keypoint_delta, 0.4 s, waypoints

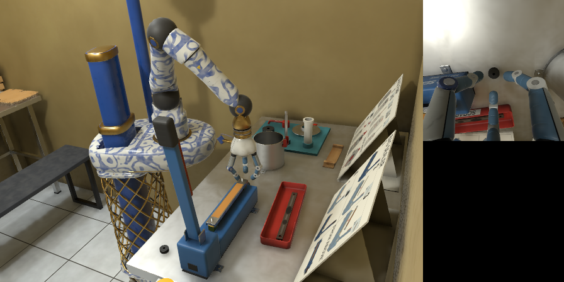R 53 679 1073, 1 100 -1, 91 0 42, 41, tips 0 -29 147, 25 14 147, -25 14 146. Base. Camera 1533, -4 45 89, 100 10 0

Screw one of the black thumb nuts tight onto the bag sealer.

R501526500496500499504500502t500502500i499499500m501500500 B500500500
